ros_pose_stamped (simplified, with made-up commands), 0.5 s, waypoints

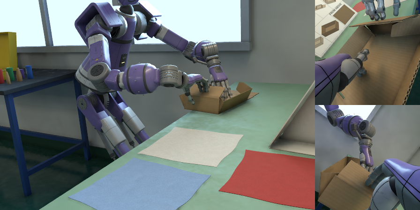R 532 -170 872, 10 48 -87, 18 85 49, 59, tips 15 10 124, 21 83 125, 3 85 125, -13 84 122. L 541 29 822, -4 5 -100, -73 68 6, 0, tips 55 -104 74, 19 -105 124, 3 -107 126, -15 -130 113. Base. Camera 1123 -1445 1228, -51 82 -27, 86 51 -8
right_pose: {position: {x: 0.5324, y: -0.1699, z: 0.8721}, orientation: {x: 0.102, y: 0.962, z: 0.252, w: 0.027}}
right_gripper: {position: 0.0593}
right_thumb: {thumb_x: 0.0148, thumb_y: 0.0099, thumb_z: 0.1244}
right_index: {index_x: 0.0209, index_y: 0.0835, index_z: 0.1253}
right_middle: {middle_x: 0.0033, middle_y: 0.0849, middle_z: 0.1253}
right_ring: {ring_x: -0.0126, ring_y: 0.0840, ring_z: 0.1218}
left_pose: {position: {x: 0.5411, y: 0.0291, z: 0.8217}, orientation: {x: 0.400, y: -0.916, z: -0.030, w: 0.009}}
left_gripper: {position: 0.0000}
left_thumb: {thumb_x: 0.0553, thumb_y: -0.1040, thumb_z: 0.0742}
left_index: {index_x: 0.0190, index_y: -0.1052, index_z: 0.1242}
left_middle: {middle_x: 0.0034, middle_y: -0.1066, middle_z: 0.1263}
left_ring: {ring_x: -0.0154, ring_y: -0.1296, ring_z: 0.1128}
base: {forward: 0.0000, left: 0.0000, turn_left: 0.000}

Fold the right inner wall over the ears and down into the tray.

right_pose: {position: {x: 0.5313, y: -0.1818, z: 0.8692}, orientation: {x: 0.103, y: 0.963, z: 0.248, w: 0.024}}
right_gripper: {position: 0.0569}
right_thumb: {thumb_x: 0.0149, thumb_y: 0.0100, thumb_z: 0.1239}
right_index: {index_x: 0.0209, index_y: 0.0833, index_z: 0.1252}
right_middle: {middle_x: 0.0043, middle_y: 0.0822, middle_z: 0.1254}
right_ring: {ring_x: -0.0127, ring_y: 0.0836, ring_z: 0.1218}
left_pose: {position: {x: 0.5382, y: 0.0323, z: 0.8099}, orientation: {x: 0.401, y: -0.914, z: -0.052, w: 0.023}}
left_thumb: {thumb_x: 0.0551, thumb_y: -0.1038, thumb_z: 0.0742}
left_index: {index_x: 0.0191, index_y: -0.1058, index_z: 0.1243}
left_middle: {middle_x: 0.0048, middle_y: -0.0986, middle_z: 0.1267}
left_ring: {ring_x: -0.0155, ring_y: -0.1295, ring_z: 0.1126}
base: {forward: 0.0002, left: 0.0001, turn_left: 0.000}
